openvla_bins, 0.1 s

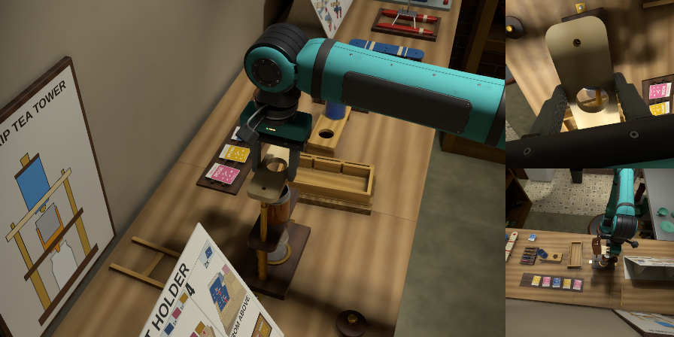R 38 1 973, 0 74 67, -93 -24 26, 56. Base. Camera 918, 0 -74 -67

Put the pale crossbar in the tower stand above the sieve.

128 129 129 126 127 127 106 128 128 128
